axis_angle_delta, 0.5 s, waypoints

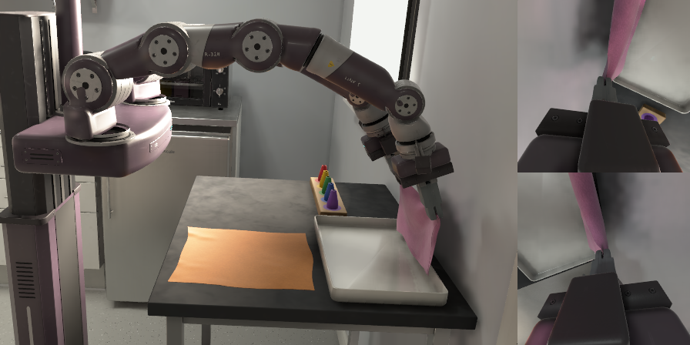R 710 -251 1021, 38 2 -93, 93 3 38, 2. L 702 -37 1017, 49 1 -87, -87 -2 -49, 2. Base. Camera 376 -1165 1373, 0 95 -31, 100 2 5

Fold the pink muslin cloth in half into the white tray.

right position: -0.9 0.0 -3.4; rotation: 0.03 1.00 0.01 1.4; gripper: 0.1
left position: -0.9 -0.1 -3.2; rotation: -0.12 0.99 0.03 1.7; gripper: 0.0
base: 0.0 0.0 0.0
